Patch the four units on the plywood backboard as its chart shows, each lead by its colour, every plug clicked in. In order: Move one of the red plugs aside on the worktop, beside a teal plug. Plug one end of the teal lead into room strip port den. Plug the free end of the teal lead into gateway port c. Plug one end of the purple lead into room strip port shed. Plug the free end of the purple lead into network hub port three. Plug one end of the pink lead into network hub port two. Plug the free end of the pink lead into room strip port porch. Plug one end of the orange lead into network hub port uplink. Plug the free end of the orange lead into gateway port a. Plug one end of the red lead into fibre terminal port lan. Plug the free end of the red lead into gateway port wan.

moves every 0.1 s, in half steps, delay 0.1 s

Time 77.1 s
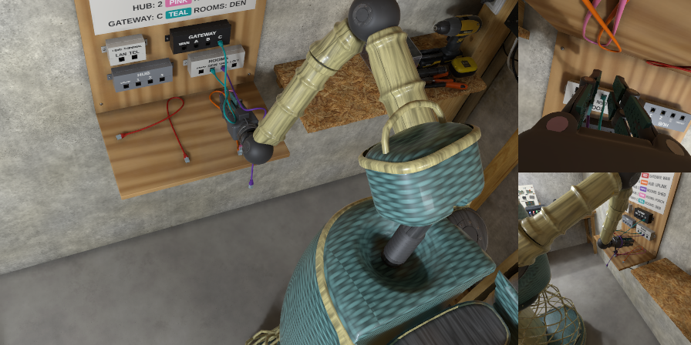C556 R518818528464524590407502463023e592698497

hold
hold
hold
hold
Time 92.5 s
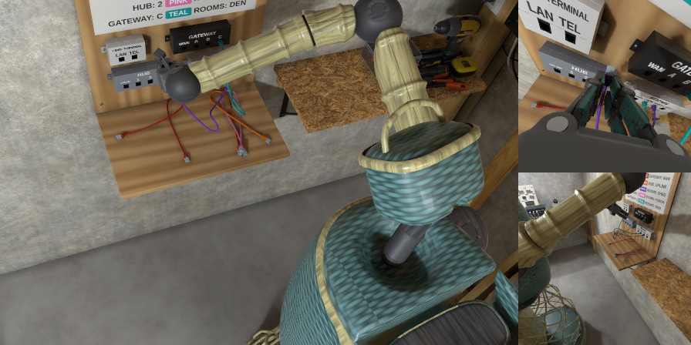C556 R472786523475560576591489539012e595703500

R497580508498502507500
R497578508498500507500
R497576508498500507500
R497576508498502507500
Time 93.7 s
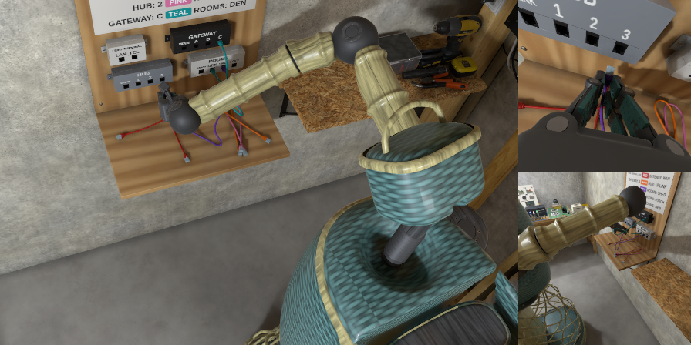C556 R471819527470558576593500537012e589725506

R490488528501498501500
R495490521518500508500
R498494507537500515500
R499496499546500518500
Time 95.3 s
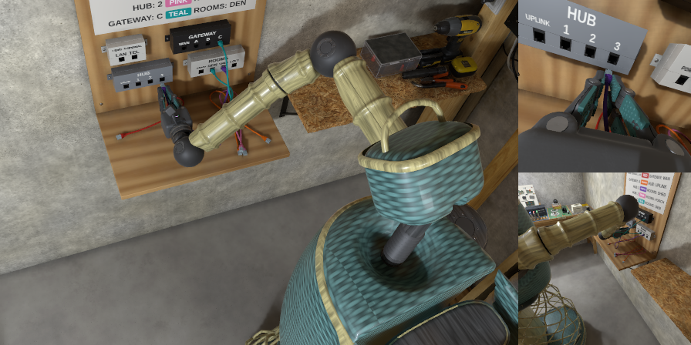C556 R470819529462506592593500538012e578735503

R502506496500502500500e493498495
R501502501
hold
hold
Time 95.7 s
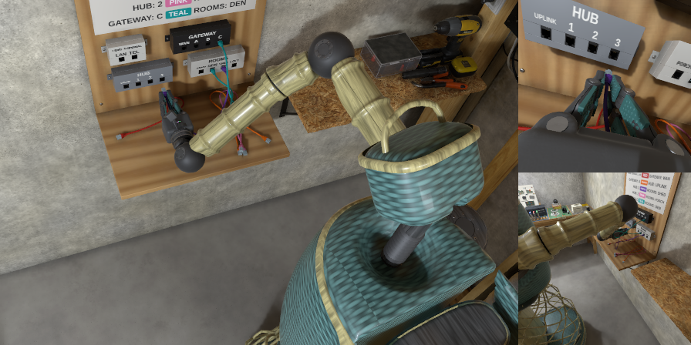C556 R471820527463505593593500537012e577735502

hold
hold
hold
Re509514508
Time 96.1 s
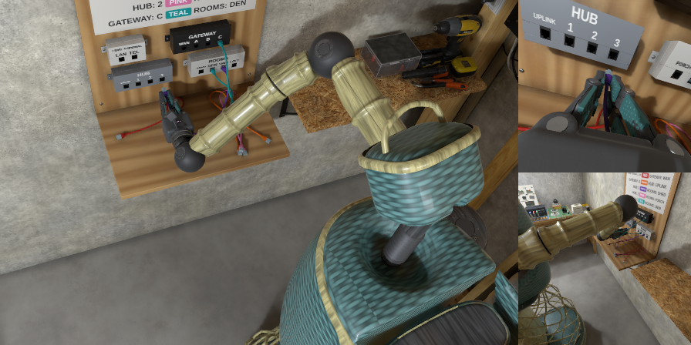C556 R471820527463505593593500537012e577735502

Re527540521
Re539558529
Re541566528
Re540566523
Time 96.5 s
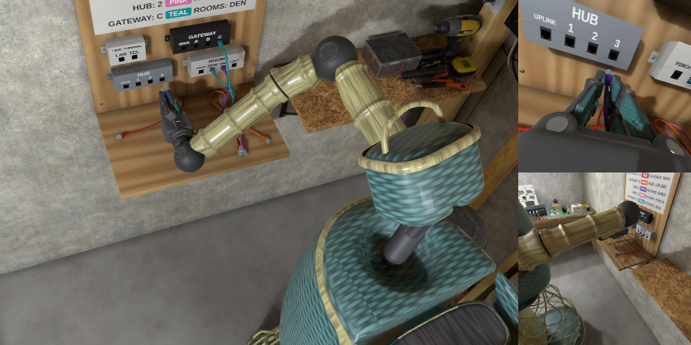C556 R471820527463506593593500537012e582742506

Re538568522
hold
Re536568513
R500504497e542592514
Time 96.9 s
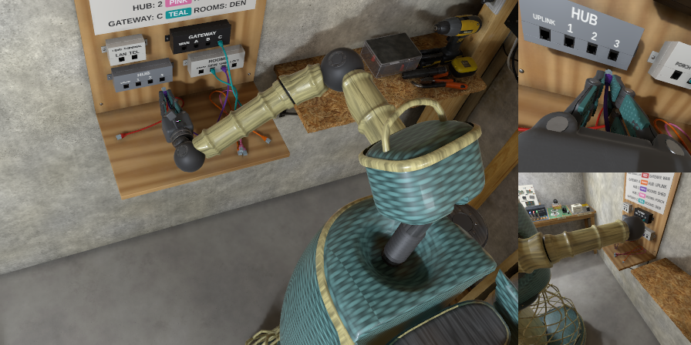C556 R471819527463506593593501537012e589754510

Re541584509
Re532568503
Re533576500
Re526574496
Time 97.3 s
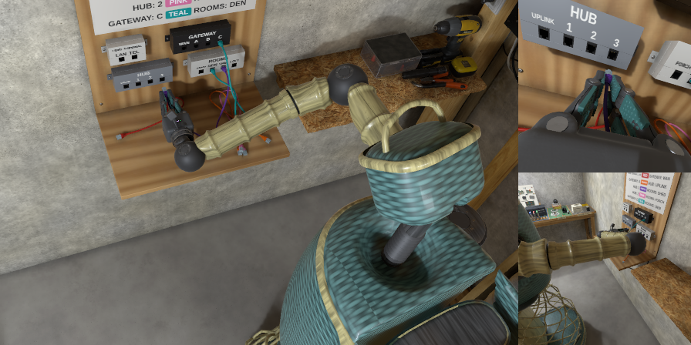C556 R471820527463506593593500537012e598772512

R501502501e524568494
Re514542495
hold
hold
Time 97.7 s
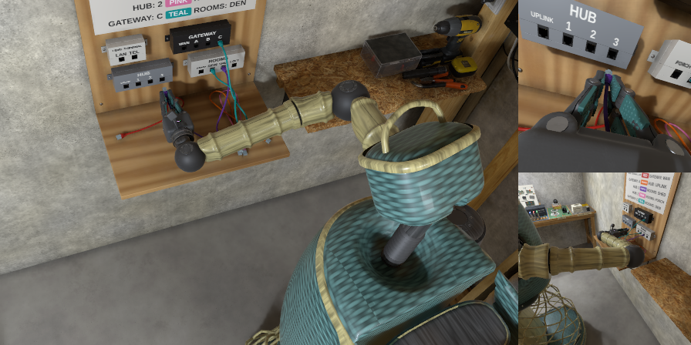C556 R471820527463506593593500537012e603785511

hold
hold
R503500489510498481500
R508498479519496459500
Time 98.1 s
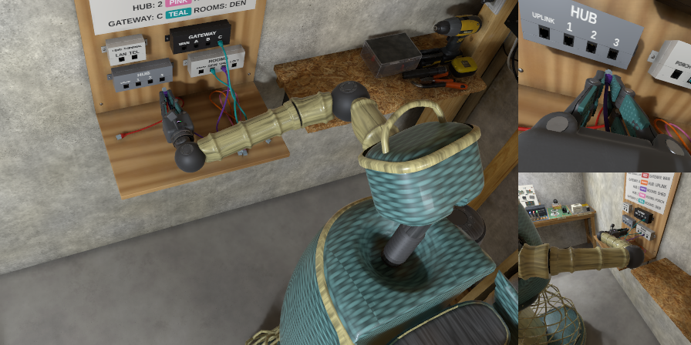C556 R471820527463505593593500537012e603786511

R508492476530496441500
R507488481538494426500
R503484489541496420500
R502482496543498419500
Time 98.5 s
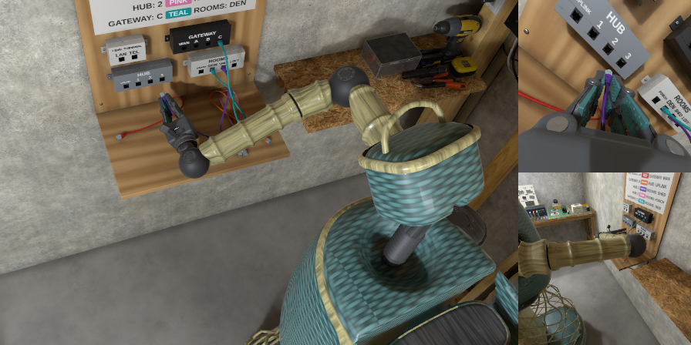C556 R473818522460501592577447534012e599772512

R501480499546498419500
R501478499546500419500
R501478499544502420500
R499480499544502420500
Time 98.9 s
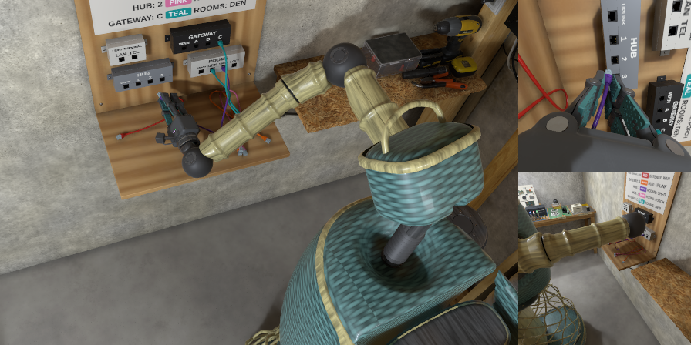C556 R473814522457495590529405508012e590750510

R499480499547504420500
R500480497548506422500
R500480497548508422500
R500480497548508422500
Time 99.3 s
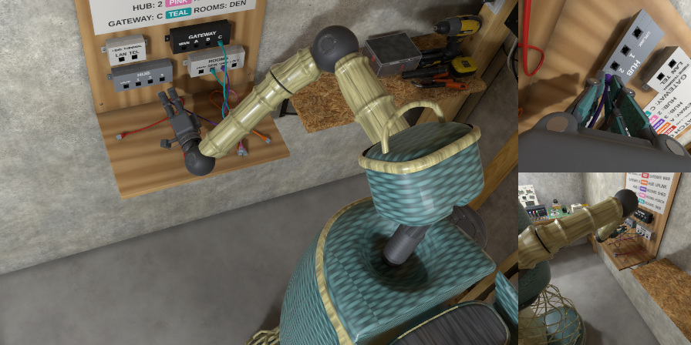C556 R473810522454489588470408473012e578730502

R499480496548510422500
R499482496550512423500
R497484500549514426500
R496488504548514430500e453468445
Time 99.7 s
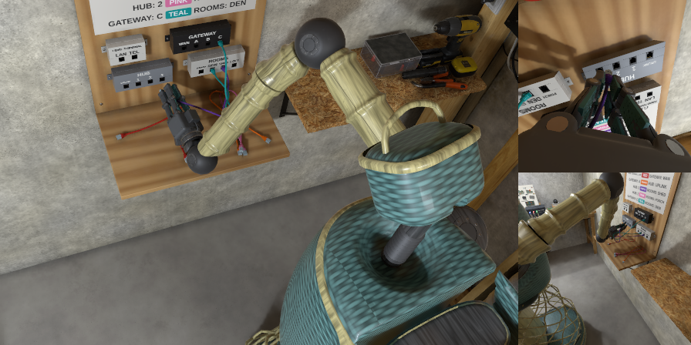C556 R474806522452483586425456450012e563713487

R495494507537512443500e479490476
R497500508526508460500e495502497
R498502504514504480500e501506504
hold
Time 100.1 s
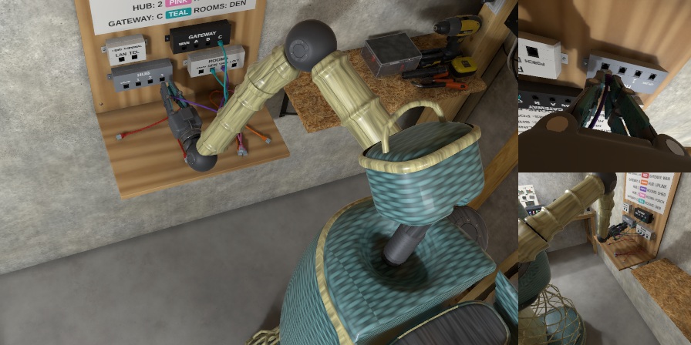C556 R473804524452480585413500451012e557709480

hold
hold
R498496513499500499500
R494494524
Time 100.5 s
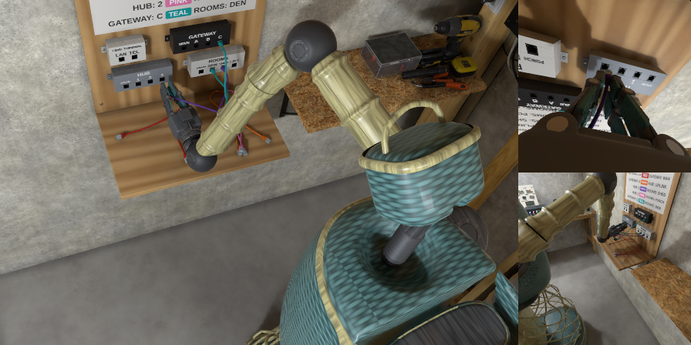C556 R473805524452480585413501451012e557710480

R492496524499502499500
R490500519
R492500515
R495498512
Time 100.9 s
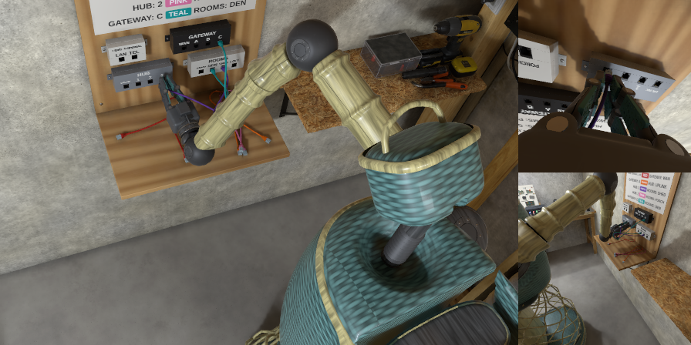C556 R471804529452481586412501452012e558710481

hold
R498494507
R498494507
R498492507
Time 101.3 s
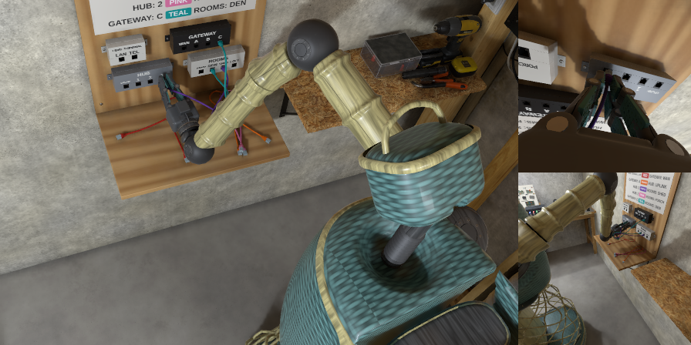C556 R471804529452482586413501452012e558710481

R501492507
R502494509
R505496509501500501500
hold
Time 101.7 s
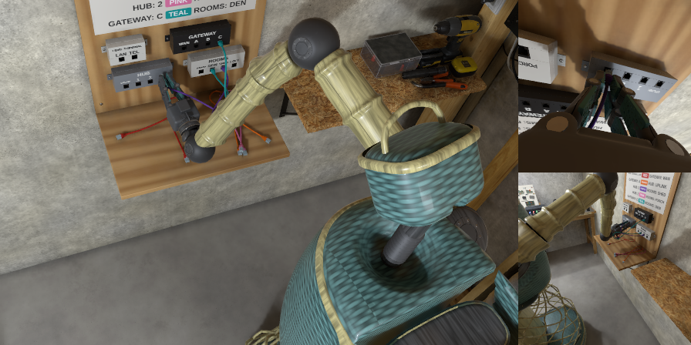C556 R471803530451482586413501451012e559709481

R502500509507506502500
R497502505512512505500
R495502507514514506500
R496502504511512506500
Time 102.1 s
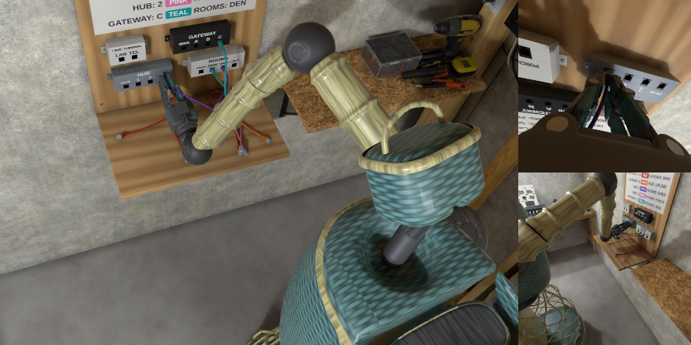C556 R471804530455478586411501454012e557712481

R497502503510510505500
R497502503
R499500501503504500500
hold
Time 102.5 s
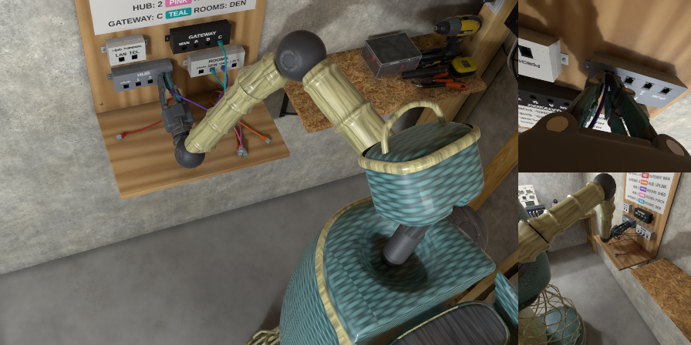C556 R470804531462470588408501460012e553717480

hold
R500500500501502501500
R499500501501504501500
R500498503490502495500
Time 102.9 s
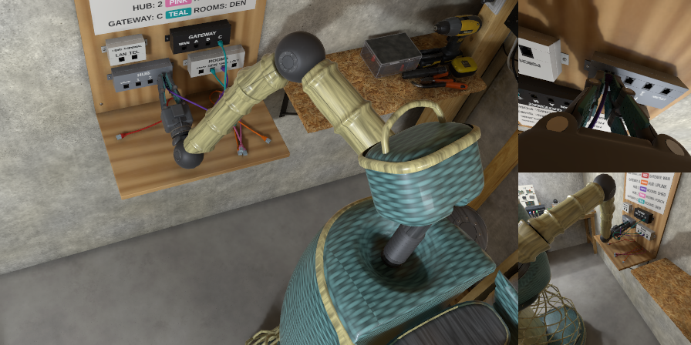C556 R470804531463469588408501462012e552718480

R500496503478500490500
R500494503470500487500
R498494504470502487500
R498496504470500487500
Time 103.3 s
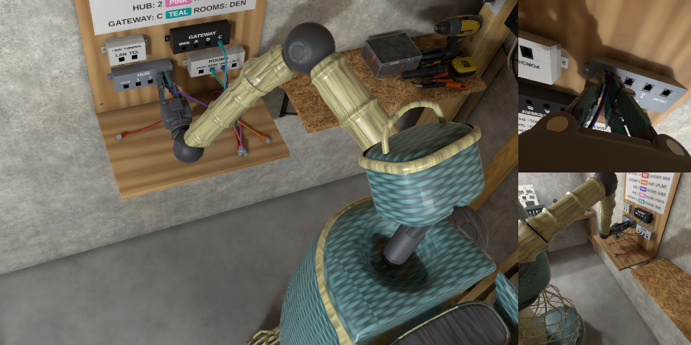C556 R469804532463487592407501463012e557712481

R499496501474500489500
R500500500496500498500
R502502496519500507500
R502502496518500505500
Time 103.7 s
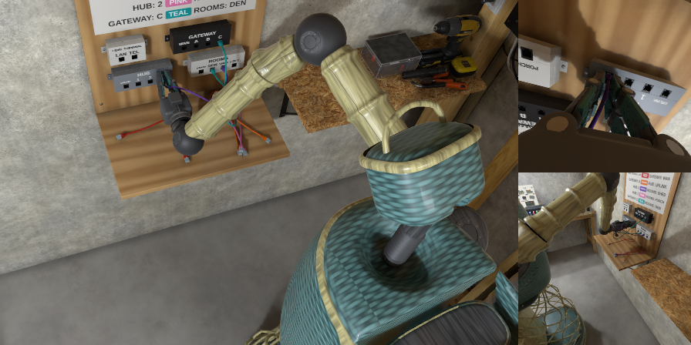C556 R469803532462497593407501462012e562706482

R500500497507500502500
hold
hold
R500500503504500502500
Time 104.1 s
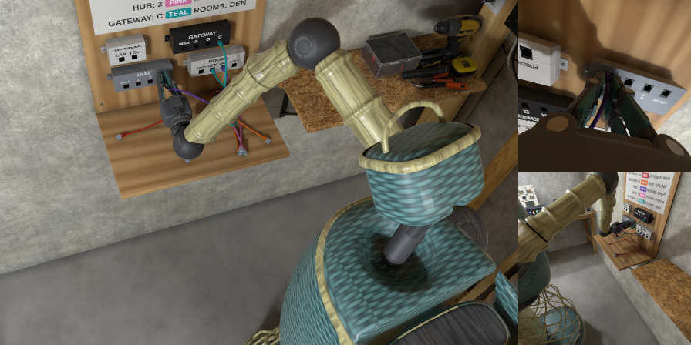C556 R469804532463492592407501463012e559709481

R498500507505500503500
R497500508503500500500
R497498511499500499500
R495498512
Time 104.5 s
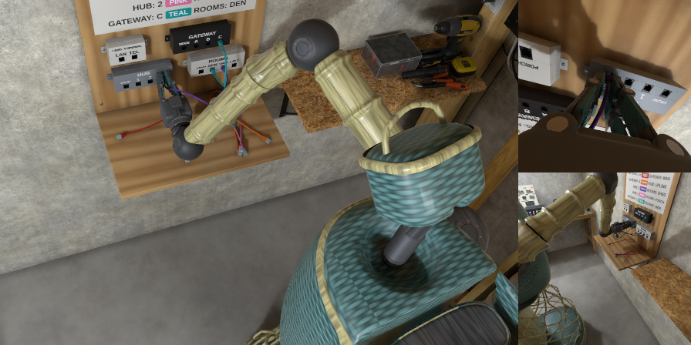C556 R469804532462490592407501462012e558709481

R497498511
R500498503
R502498496
R503498495
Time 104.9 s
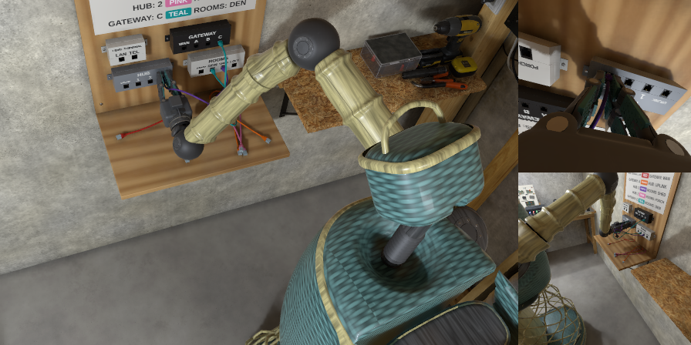C556 R469804532462491592407501462012e559709481

hold
hold
R506500492505496503500e500508503
R506502489510494505500e497512503
R505498490497502497500
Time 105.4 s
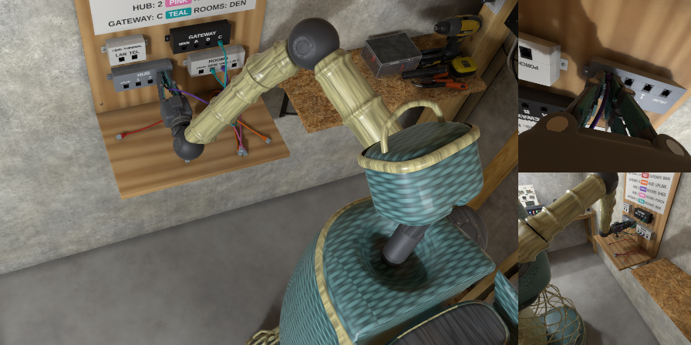C556 R469804532461490592408501461012e559709482

R500494492482512492500
R502496490489508494500
R506500489504496502500
R506500489
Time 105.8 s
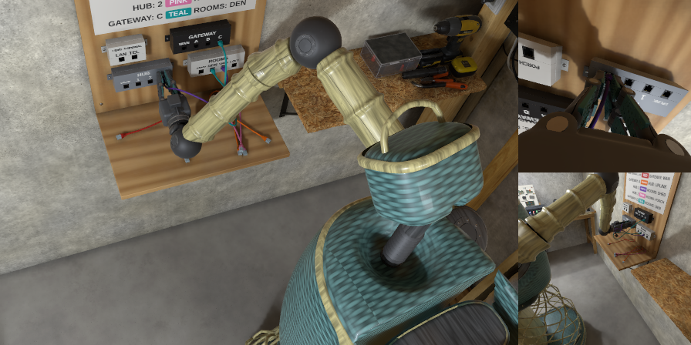C556 R469803532465495594406501465012e560708482

R505500490503498500500
hold
hold
R505500490500500500511
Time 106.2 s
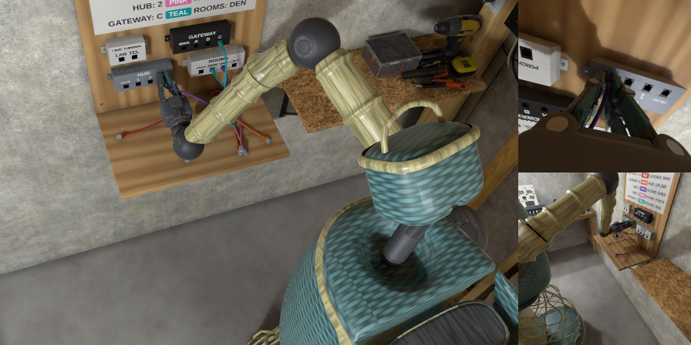C556 R469804532462492592407501462012e559709482

hold
hold
hold
hold
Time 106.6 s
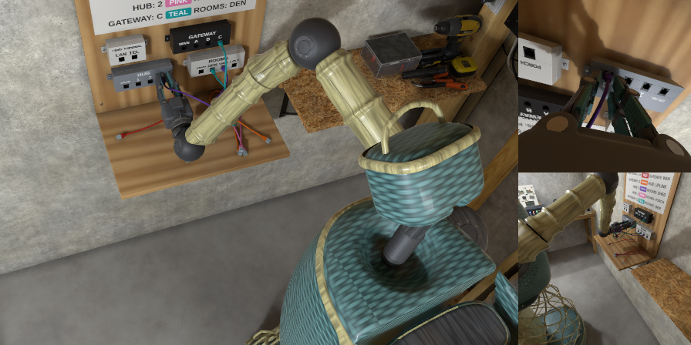C556 R470804531462491592407501462023e559709482

R502502493499500499500
R506506486496500498500
R505522482488500495500
R502540485481500490500
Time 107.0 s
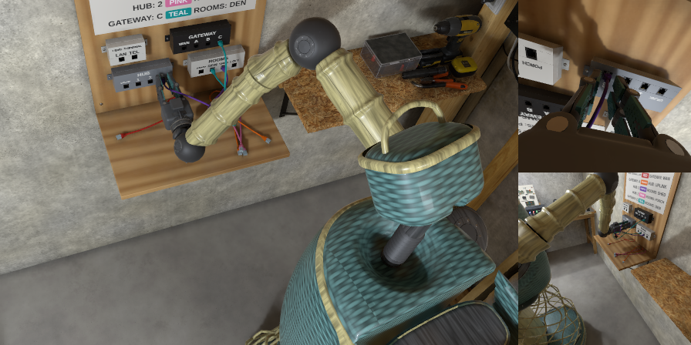C556 R470804529462493592407501462023e559708482

R500552482474500489500
R497554476470500487500
R496544463465500485500
R497532449463500485500e522488513
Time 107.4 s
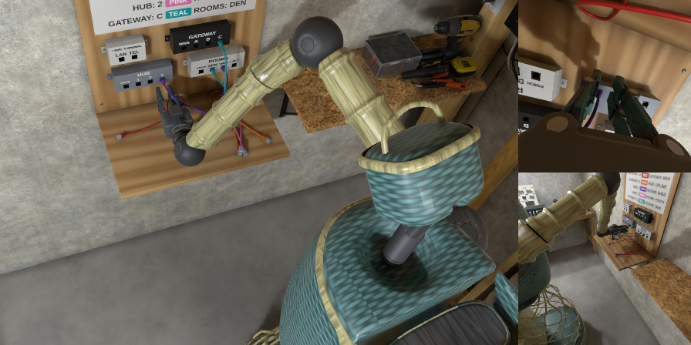C556 R471813526462510592407501462023e561709484

R508512440463500485500
R519494437464500484500
R517488456475500490500
R508492482
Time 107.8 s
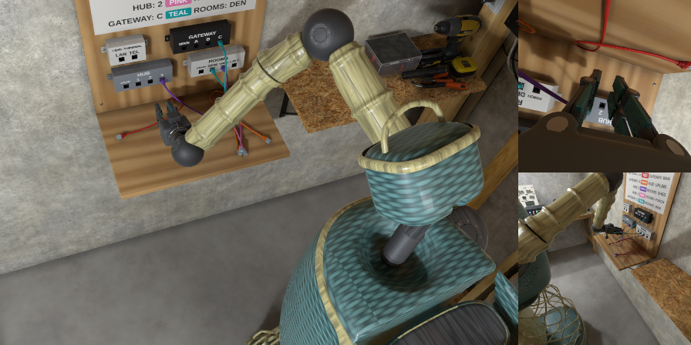C556 R471819515465538586407501462023e567703485

hold
hold
hold
hold
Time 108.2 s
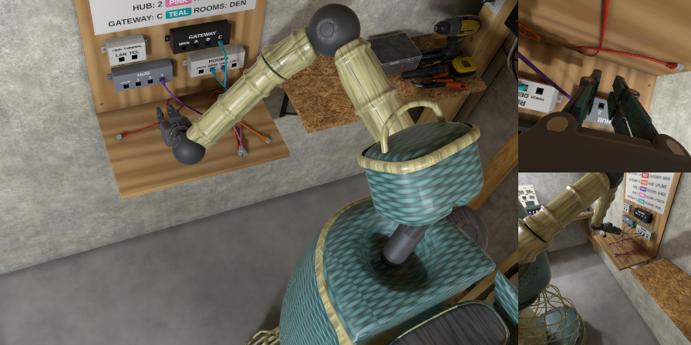C556 R473818511467545583407500462023e569701486

hold
R500500503
hold
hold
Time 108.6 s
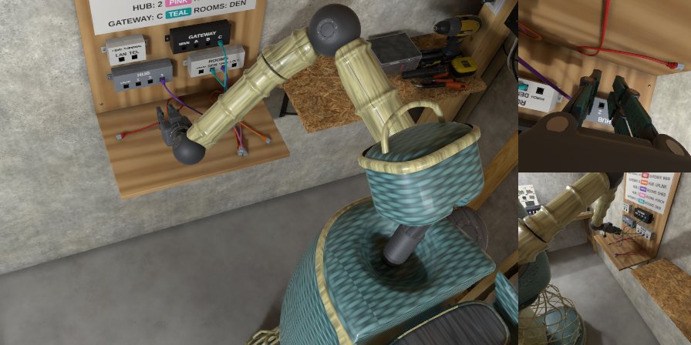C556 R473818511467545583407500462023e569701486

hold
hold
hold
hold
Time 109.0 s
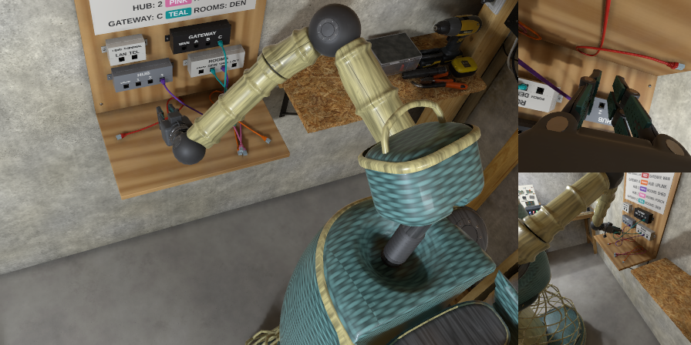C556 R473818511467545583407500462023e569701486

hold
R510494472490500495500
R523488445482500492500
R534480418475500490500e533462500
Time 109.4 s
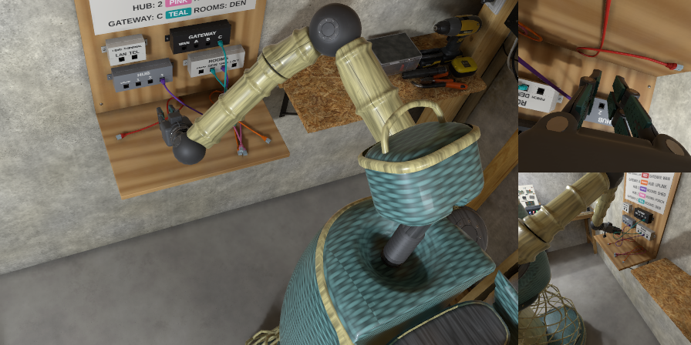C556 R474817509467548581407501462023e570700485

R546478405470500487500e544460504
R562480407467500490500e557458510
R578484419466502492500e571464520
R595486442469504498500e587472532
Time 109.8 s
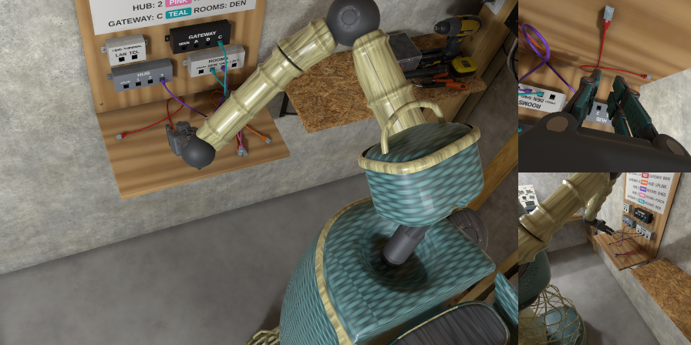C556 R483813490471566569407499462023e579691486

R607492458470504503500e605478540
R612496469471504504500e615486542
R615498475473506503500e621496542
R614506487470508503500
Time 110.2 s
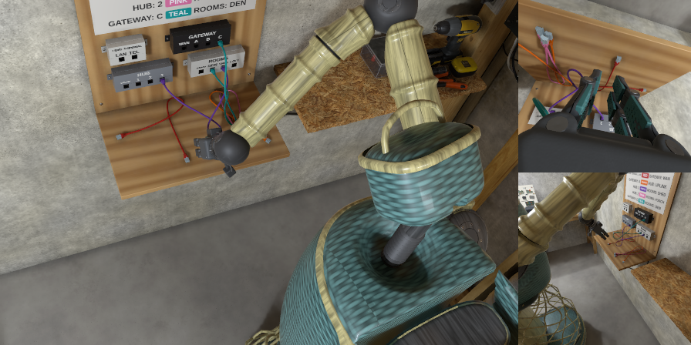C556 R502811480472578556407492465023e601686493

R612516502463508501500
R606530526458506498500e659536543
R594542548452506494500e655550538
R568548570454508493500e628558533
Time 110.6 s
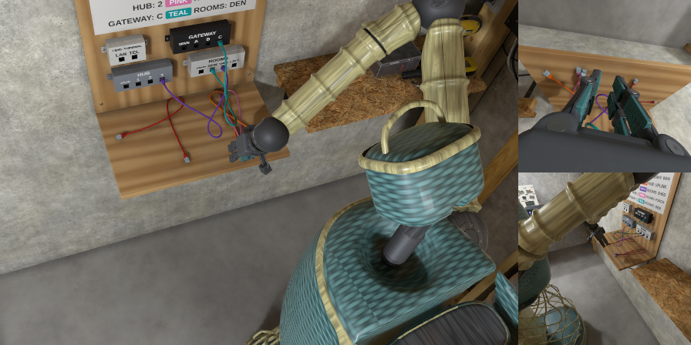C556 R529814479473590534405482474023e632690502

R541546584461506492500e592560528
R506536591475504496500e543550521
R478522589487502498500e503538516
R466512573e485526513
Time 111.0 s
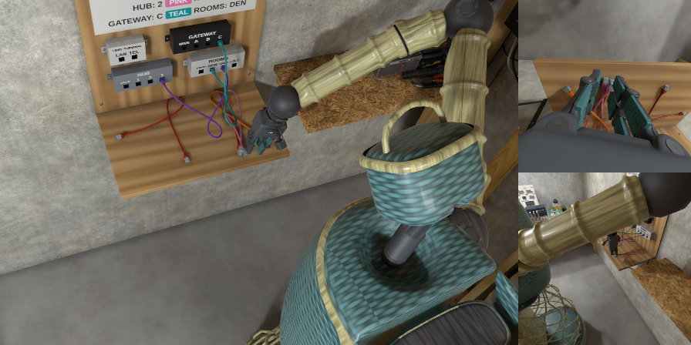C556 R539823496477597508404479484023e652702508

R470508554
R483502529
hold
hold
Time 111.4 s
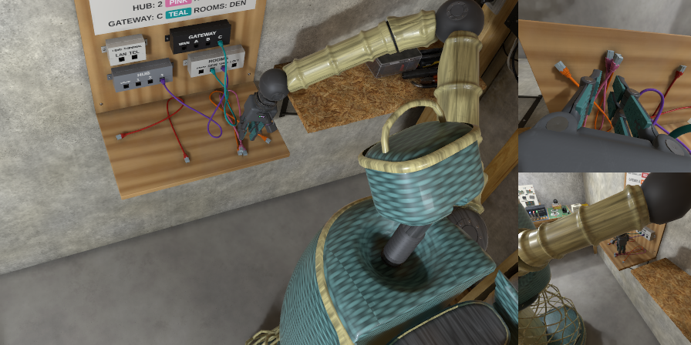C556 R533826509478597506403479484023e649707510

hold
hold
hold
R499500499
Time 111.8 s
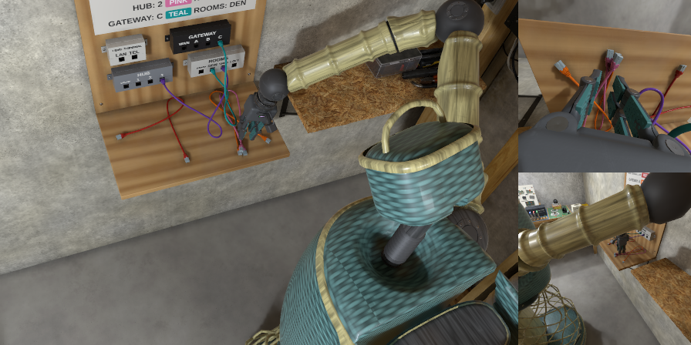C556 R533825509478597507403479484023e649707510

R497502500
R497502500
R499500499
hold
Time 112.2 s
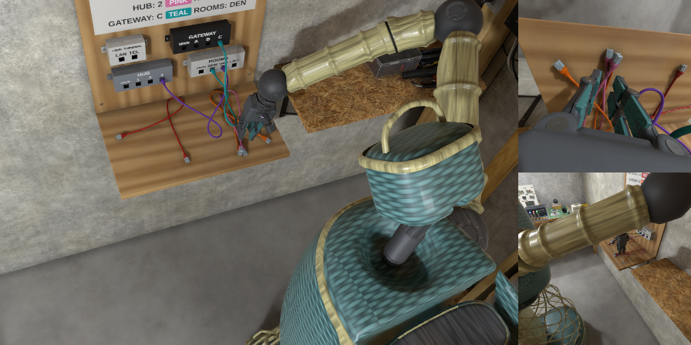C556 R533826509478597507403479484023e648707510

hold
R493506493501508486500
R485512486501518475500
R478516485504520472500
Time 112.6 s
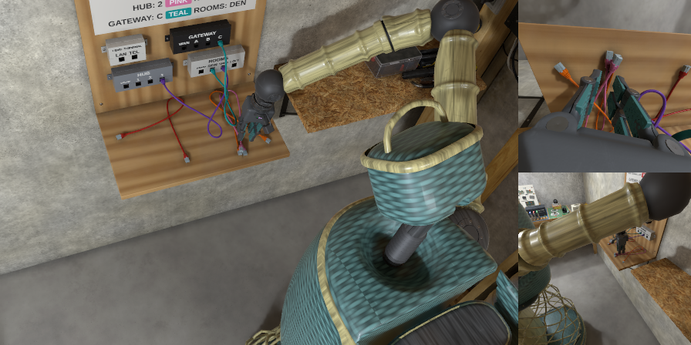C556 R532827508484598508402485488023e645706510

R482516486504516475500
R493510493502510485500
hold
R501500499
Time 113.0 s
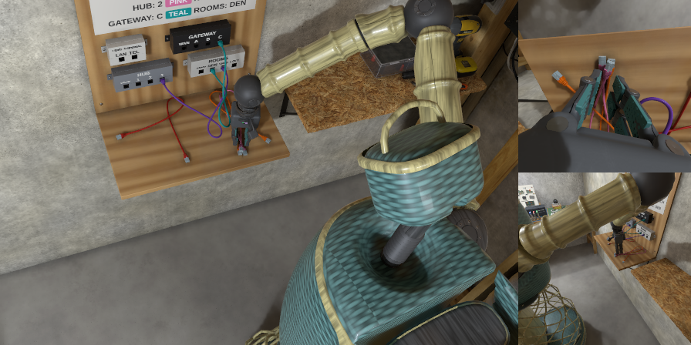C556 R529829506500599511400500498023e628703508

hold
hold
hold
hold
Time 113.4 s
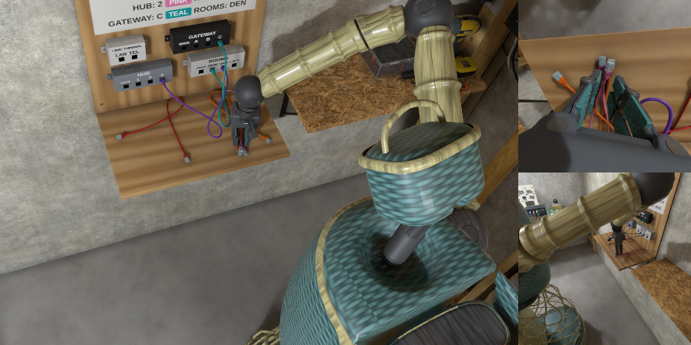C556 R529829505500599511400500498023e628702508

hold
hold
R500502500487500501500
R503506500476500500500
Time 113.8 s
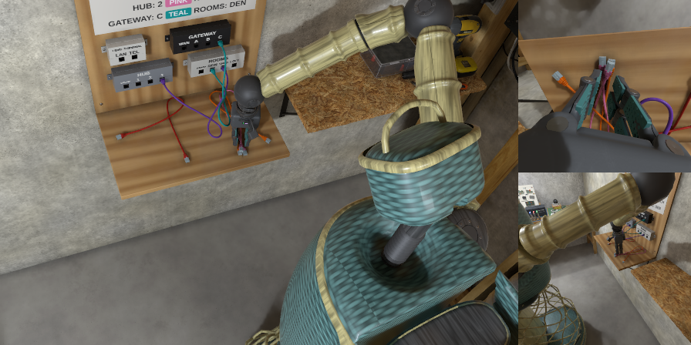C556 R529829505500600510400500498023e628703508

R504514504480500499500
R504522502489500499500
R497514497494500500500
hold
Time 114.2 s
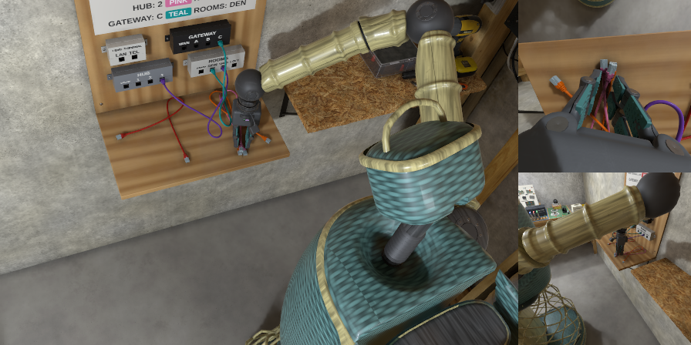C556 R530833506500600497400500498023e632710512

hold
R501498501500500500477
hold
R499500499
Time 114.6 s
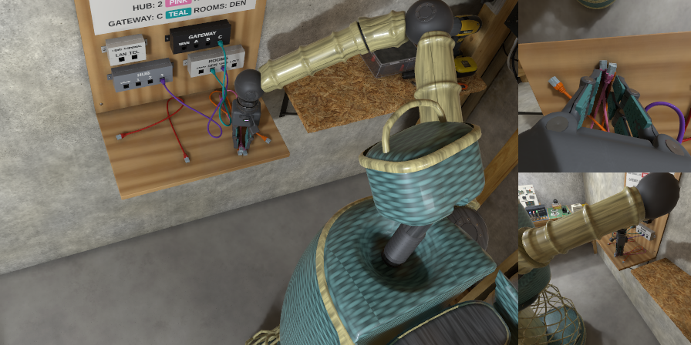C556 R530833506500600496400500498020e632711512

hold
hold
hold
hold
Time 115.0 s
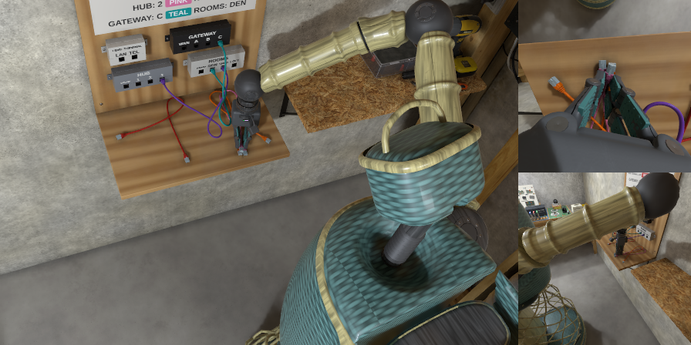C556 R530833506500600496400500498012e632711512

hold
R500500500500500500510
R500500500500500500505
hold
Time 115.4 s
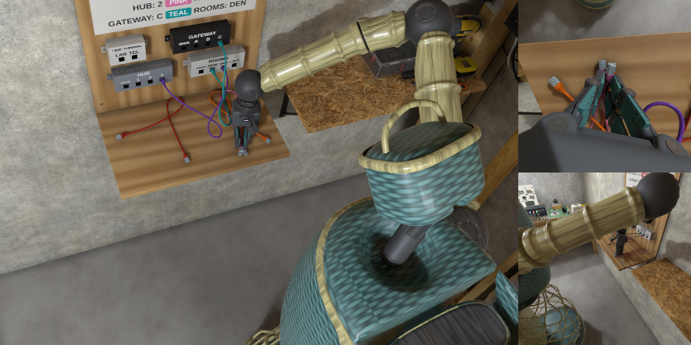C556 R530833506500600496400500498020e632711512

hold
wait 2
R500498497
R500498494
R499500496500500500483
